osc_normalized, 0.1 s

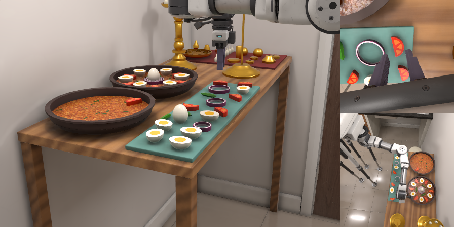R 676 -392 82, 0 1 -100, 32 -95 -1, 31. Base. Camera 75 839 411, 52 -78 -35, -84 -54 -2

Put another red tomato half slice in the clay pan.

[0.000, 0.000, 0.000, 0.000, 0.000, 0.000, 0.43, 0.000, 0.000, 0.000]
